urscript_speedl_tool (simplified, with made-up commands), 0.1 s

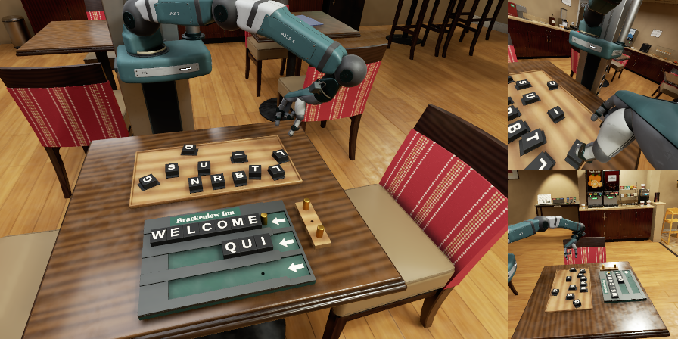R 93 455 776, -35 91 -22, -53 0 85, 32, tips 15 14 125, 15 79 126, 6 44 74. Camera 1328, 1 62 78, 100 -1 0

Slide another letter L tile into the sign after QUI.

speedl(in_tool([-0.037, 0.004, 0.093, 0.00, 0.00, 0.00]), a=5)
rq_move(170)
set_thumb([0.000, 0.000, 0.000])
set_index([0.000, 0.000, 0.000])
set_middle([0.000, 0.000, 0.000])
